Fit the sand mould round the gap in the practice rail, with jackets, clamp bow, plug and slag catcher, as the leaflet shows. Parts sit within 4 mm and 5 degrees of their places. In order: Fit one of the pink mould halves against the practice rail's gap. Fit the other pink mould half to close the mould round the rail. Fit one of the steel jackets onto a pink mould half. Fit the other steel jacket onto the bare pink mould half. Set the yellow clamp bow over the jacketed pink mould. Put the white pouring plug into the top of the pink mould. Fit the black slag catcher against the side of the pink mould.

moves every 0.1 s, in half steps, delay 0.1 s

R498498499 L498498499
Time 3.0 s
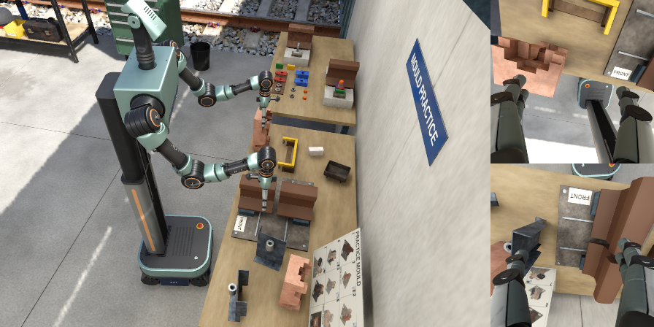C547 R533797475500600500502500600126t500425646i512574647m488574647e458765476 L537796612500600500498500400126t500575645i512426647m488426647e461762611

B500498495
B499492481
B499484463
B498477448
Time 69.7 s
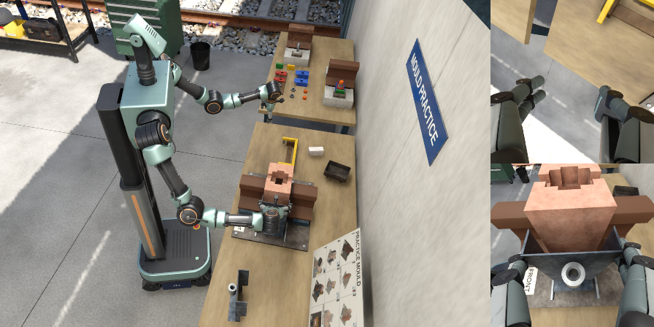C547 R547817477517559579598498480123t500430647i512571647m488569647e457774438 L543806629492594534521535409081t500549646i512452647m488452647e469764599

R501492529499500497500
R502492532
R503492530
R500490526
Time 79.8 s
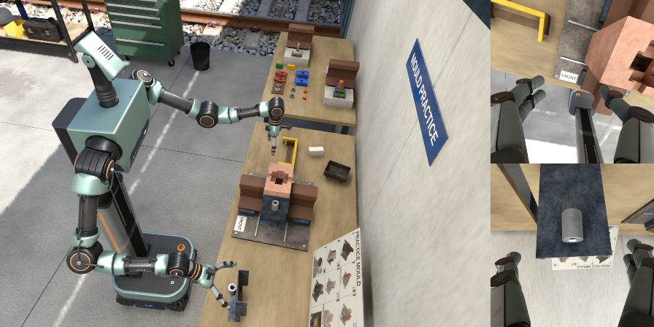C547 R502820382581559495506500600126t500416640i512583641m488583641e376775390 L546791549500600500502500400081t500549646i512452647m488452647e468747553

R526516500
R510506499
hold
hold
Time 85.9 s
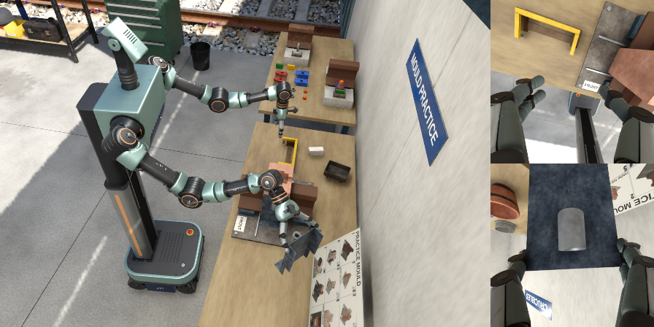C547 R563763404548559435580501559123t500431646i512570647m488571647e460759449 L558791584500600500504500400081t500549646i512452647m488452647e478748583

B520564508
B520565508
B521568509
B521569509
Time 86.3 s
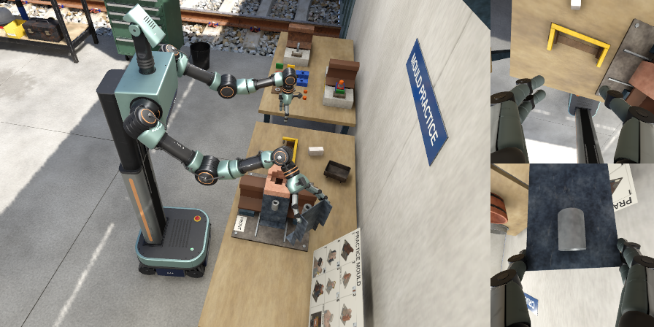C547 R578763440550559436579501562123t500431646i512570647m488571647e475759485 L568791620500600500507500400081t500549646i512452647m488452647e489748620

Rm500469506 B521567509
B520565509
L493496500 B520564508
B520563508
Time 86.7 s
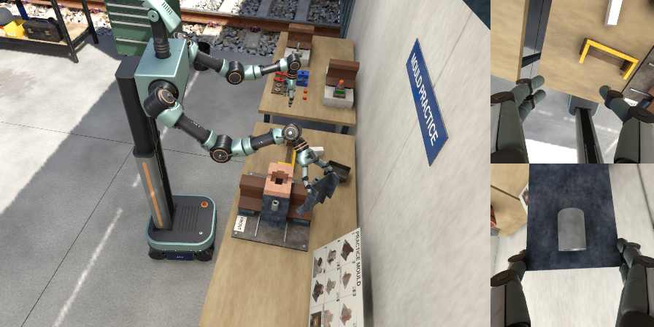C547 R592763474551559437577501564123t500431646i512570647m488571647e487759516 L577792654500600500510500400081t500549646i512452647m488452647e497748651

B518559507
B517554507
B516550507
B514543506
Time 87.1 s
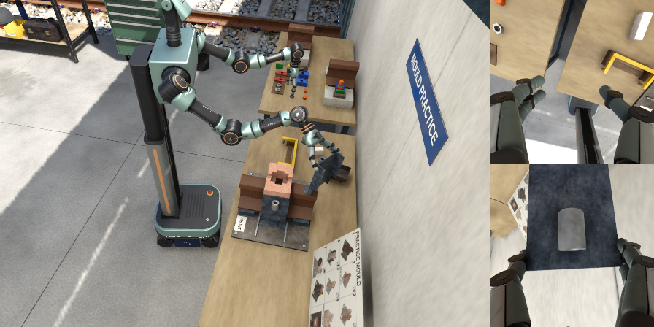C547 R602763503553559438576501565123t500431646i512570647m488571647e497759542 L583792682500600500512500401081t500549646i512452647m488452647e504748677

B511538505
B510532504
B508524503
B506517502
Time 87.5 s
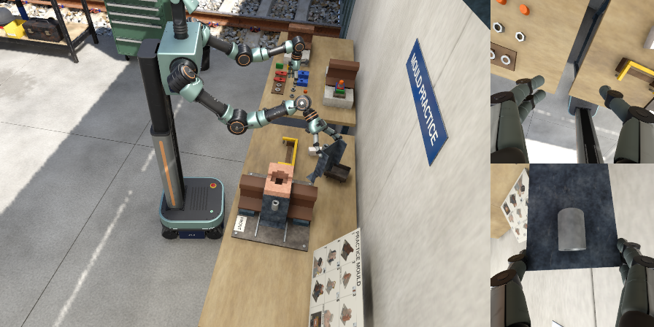C547 R608763519553559439575501566123t500431646i512570647m488571647e502759557 L587792698500600500513500401081t500549646i512452647m488452647e508748692

Ri500458504 B503510501
hold
hold
R486500515500506500500 B500500500
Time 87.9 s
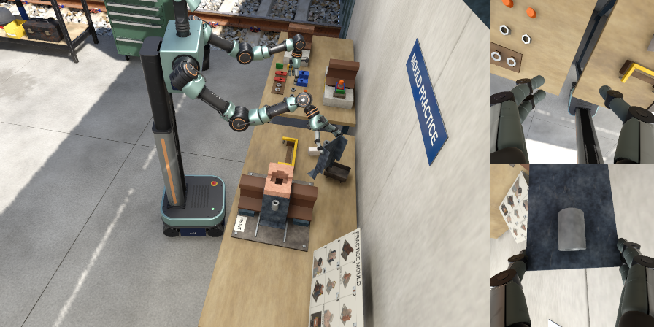C547 R609763522553559439575501566123t500431646i512570647m488571647e503759560 L587791700500600500513500401081t500549646i512452647m488452647e508748695

R480510540500514500500
R474522569500520500500
R468530582498526499500
R461540579498532499500
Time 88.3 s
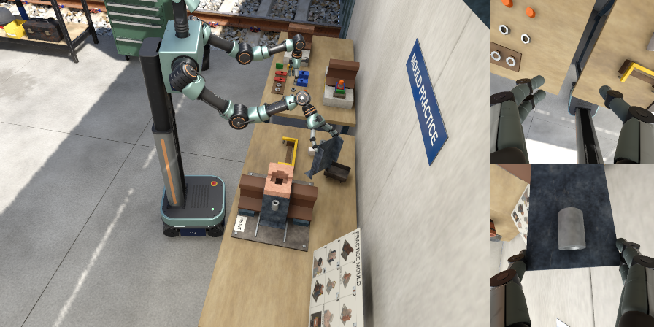C547 R605768530546559433582501557123t500430646i512569647m488571647e502760567 L587791700500600500513500401081t500549646i512452647m488452647e508748695

R453550569498534499500
R447556552497534498500
R441564539498534499500
R436566528498534499500
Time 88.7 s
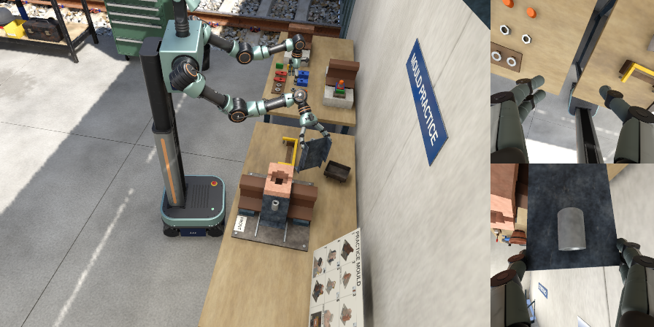C547 R594784545526557422595500532123t500430646i512569647m488571647e499762582 L587791701500600500513500401081t500549646i512452647m488452647e508748695

R433564522498534499500i500458503m500471506
R429560515497534501500
R425562510497534501500
R425558500498530499500
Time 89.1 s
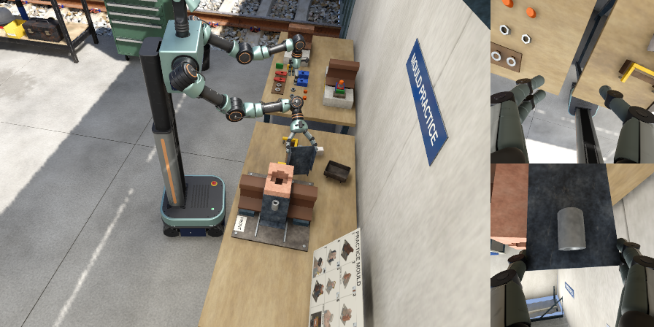C547 R579799548506555417600500507123t500430646i512569647m488571647e496765585 L587791701500600500513500401081t500549646i512452647m488452647e508748695

R424558493498530499500
R432548489498526499500
R439542488499522502500
R451530491499516502500
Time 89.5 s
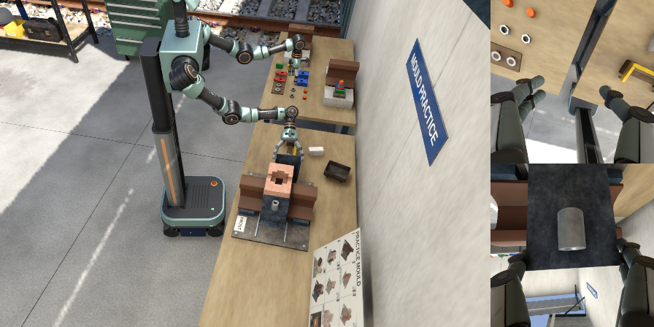C547 R565812545490554417599500488123t500430646i512569647m488571647e491769583 L587791700500600500513500401081t500549646i512452647m488452647e508748695

R466516493500512500500
R482502498
hold
hold
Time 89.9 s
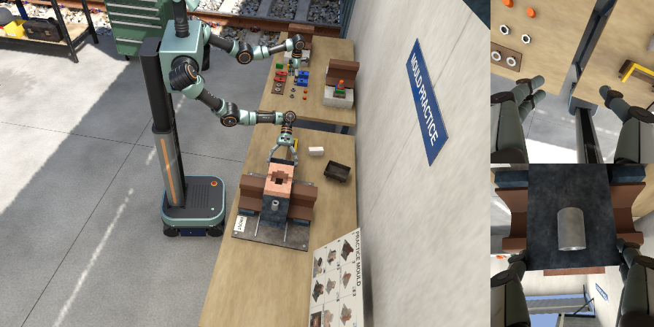C547 R560815544485554417598500482123t500430646i512569647m488571647e490771582 L587791700500600500513500401081t500549646i512452647m488452647e508748695

hold
hold
R498492503
hold
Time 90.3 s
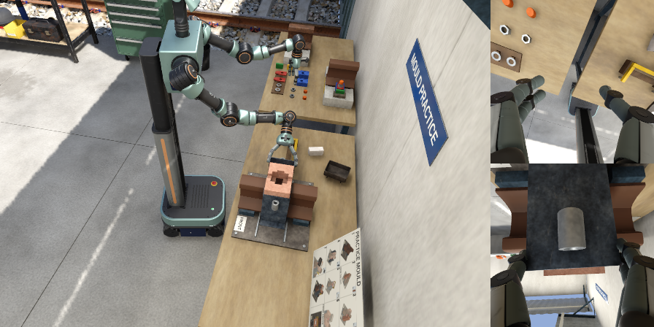C547 R560815544485554417598500482123t500430646i512569647m488571647e490771582 L587791700500600500513500401081t500549646i512452647m488452647e508748695

hold
hold
R497496498499500497500
R495500492500500496500
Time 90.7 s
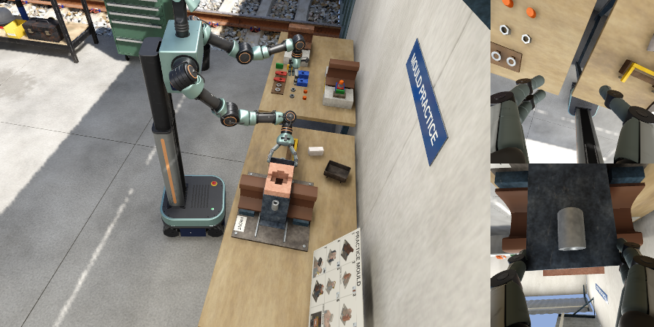C547 R561816544486554417598499482123t500430646i512569647m488571647e490770582 L587791700500600500513500401081t500549646i512452647m488452647e508748695

R493500489
R493496484
R492494479
R491492473
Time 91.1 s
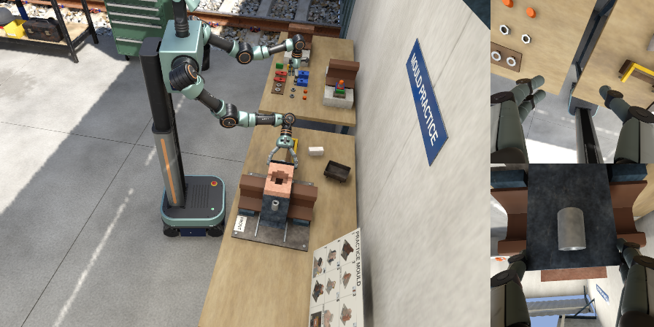C547 R560817540486555417598498482123t500430646i512569647m488571647e489772580 L587791700500600500513500401081t500549646i512452647m488452647e508748695

R491492473
R491490476
R491492480
R492492486
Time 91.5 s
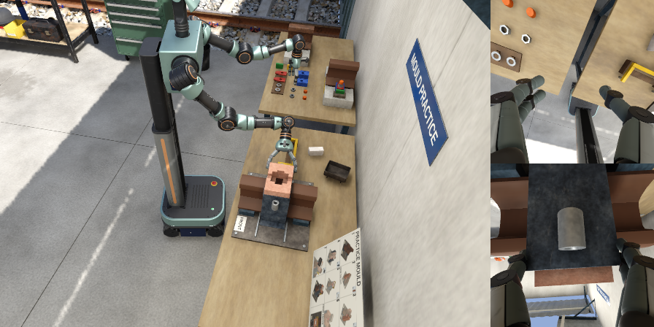C547 R559817535486554417598498482123t500430646i512569647m488571647e488773577 L587791700500600500513500401081t500549646i512452647m488452647e508748695

R495494490i500457503m500472506
R495494492
R494496494
R495496497498500499500
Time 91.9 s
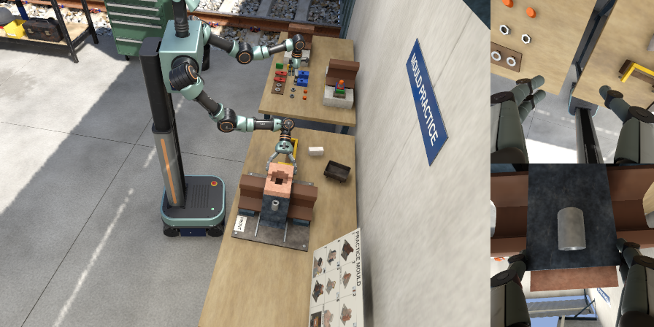C547 R558818532486554417598498482123t500430646i512569647m488571647e487774575 L587791700500600500513500401081t500549646i512452647m488452647e508748695

hold
R496492502
R496492502500500500500
hold
R496496500t500533504i500467504m500479505
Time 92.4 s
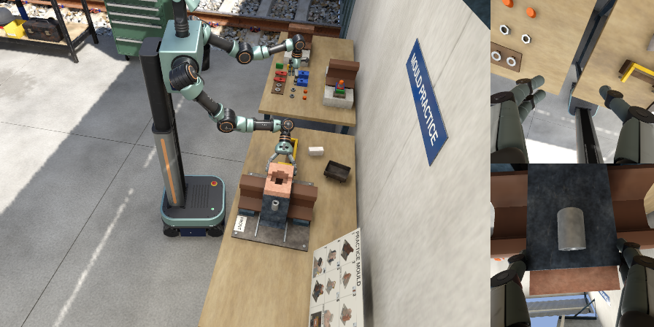C547 R558819531486554417598498483123t500430646i512569647m488571647e487774575 L587791700500600500513500401081t500549646i512452647m488452647e508748695

Rt500511503i500489503m500493502
Rt500499500i500501500m500501500
R494496501t500498500i500502500m500502500
Rt500497500i500503500m500502499
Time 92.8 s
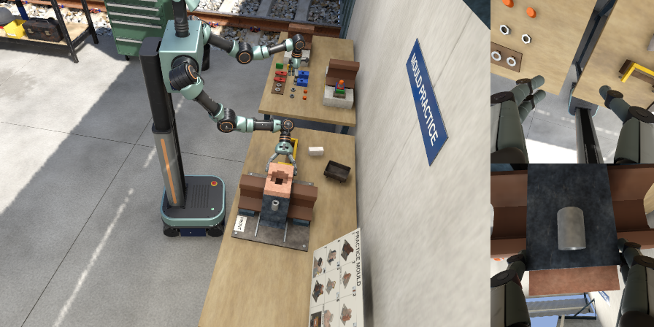C547 R558818531487554417598498483126t500428645i512572646m488574646e487774575 L587791701500600500513500401081t500549646i512452647m488452647e508748695

Rt500497500i500503499m500502499
R497500505t500490496i500509496m500508495
R502494527t500492496m500510494
R509486550i500505497m500507496
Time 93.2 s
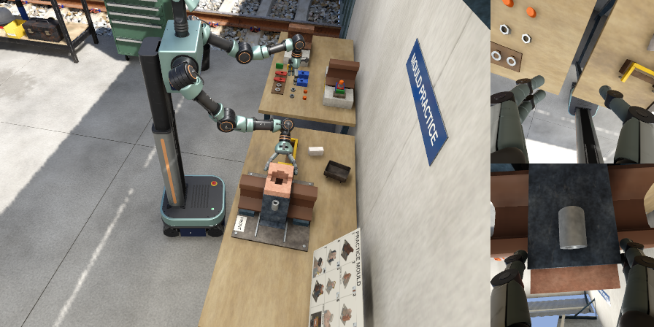C547 R559818534486554417598498482126t500420643i512579644m488581642e488773576 L587791700500600500513500401081t500549646i512452647m488452647e508748695

R514486565506498499500m500501500
R518492570513496498500m500497502
R522500560523492498500m500497502
R523508550531490496500
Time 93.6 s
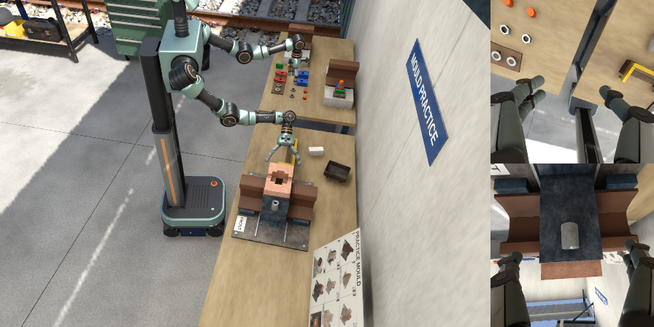C547 R563817548489561422599499486126t500418641i512580643m488582642e490770583 L587791701500600500513500401081t500549646i512452647m488452647e508748695

R525514544534490495500
R524518541534490495500
R522520544535490496500
R519522549534490498500
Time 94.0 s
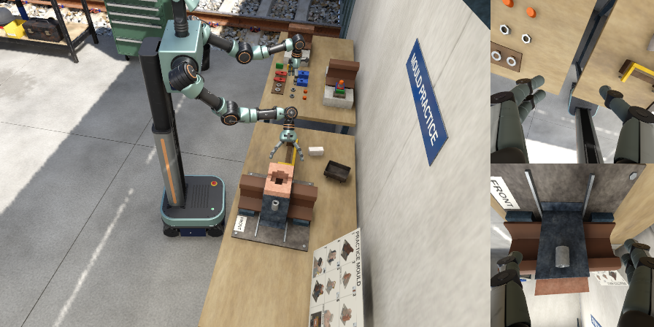C547 R569822558497580440600498493126t500418642i512580643m488581643e491769583 L587791701500600500513500401081t500549646i512452647m488452647e508748695

R512522552534490498500
R508526559534488498500
R503528560533488499500
R497528562535490500500
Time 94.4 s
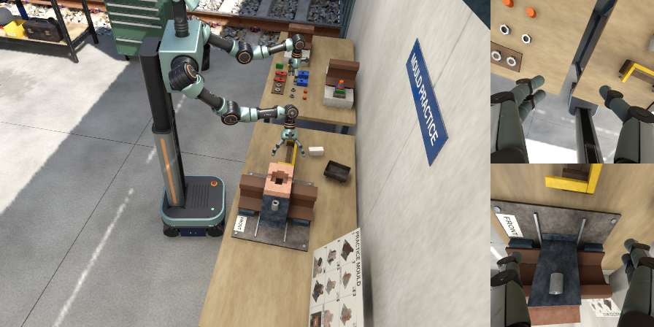C547 R572827570502591458600498500126t500418642i512580643m488581643e491769584 L587791701500600500513500401081t500549646i512452647m488452647e508748695

R494528560535490500500
R491530560537490501500
R486530564536490503500
R482530567534490502500
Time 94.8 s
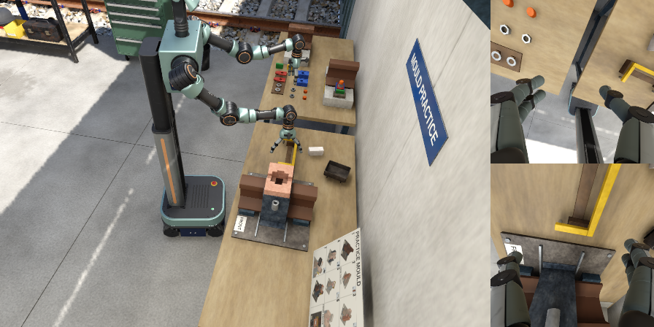C547 R570835586502599486600499507126t500418642i512580643m488581643e490771584 L587791701500600500513500401081t500549646i512452647m488452647e508748695

R479532572534490502500
R476530570533490504500
R479522557526492504500
R484516542520494503500
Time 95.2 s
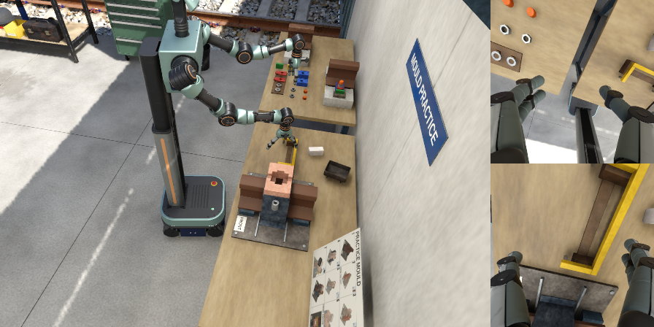C547 R567841599500600507599499514126t500418642i512580643m488581643e488772584 L587791701500600500513500401081t500549646i512452647m488452647e508748695

R492508521
R494502506504500500500
hold
hold
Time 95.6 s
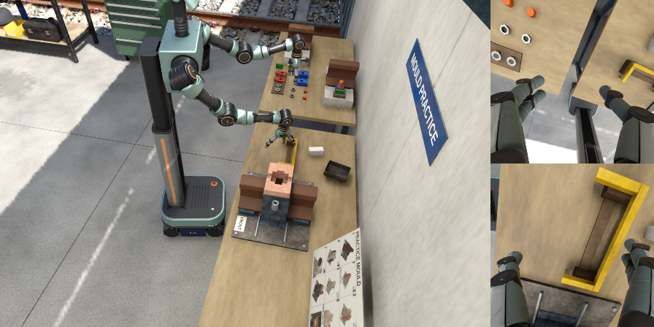C547 R565843604499599514599499515126t500418642i512580643m488581643e487772585 L587791701500600500513500401081t500549646i512452647m488452647e508748695

hold
hold
R498498496
R499500494
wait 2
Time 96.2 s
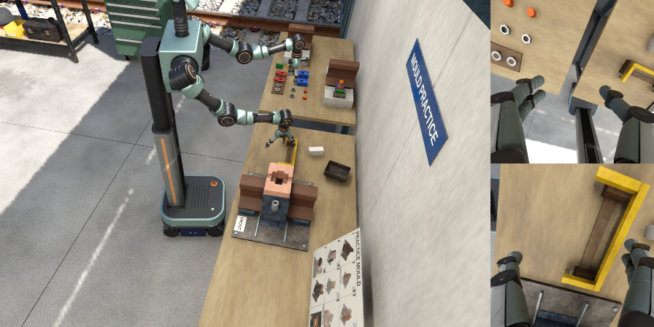C547 R565843603499599514599499515126t500418642i512580643m488581643e487772584 L587791701500600500513500401081t500549646i512452647m488452647e508748695

hold
B502502495
B509506481
B519511464
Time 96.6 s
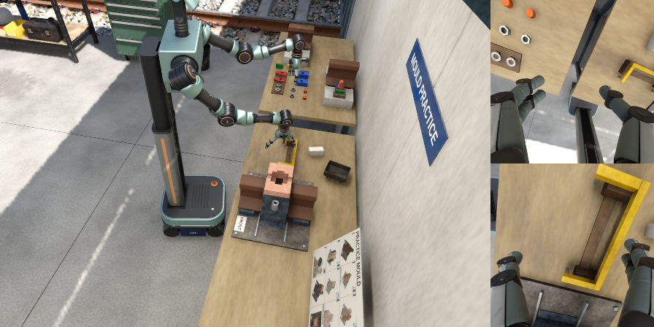C547 R565843601500599514599498513126t500418642i512580643m488581643e488772584 L589791698500600500511500401081t500549646i512452647m488452647e511748694

B526515451
B529516445
B527515447
B520512461
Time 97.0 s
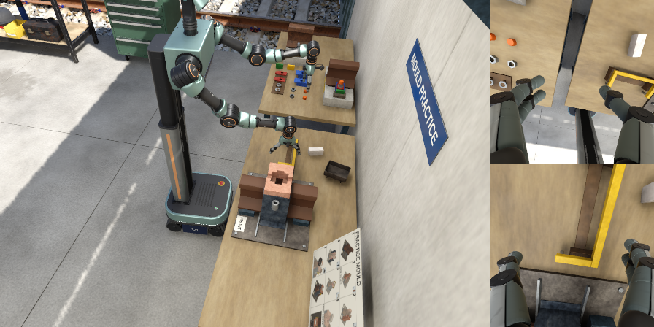C547 R573844586501599514600499497126t500418642i512580643m488581643e492772580 L612792677499600500495500400081t500549646i512452647m488452647e533747685

B510506479
hold
hold
hold
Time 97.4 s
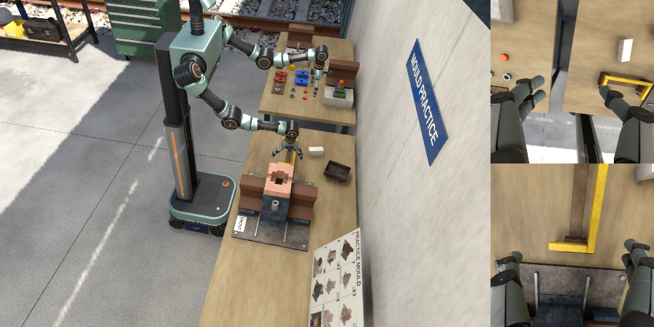C547 R572843582502599514600498494126t500418642i512580643m488581643e492773580 L614791672500600500492500400081t500549646i512452647m488452647e537749683

hold
hold
hold
hold
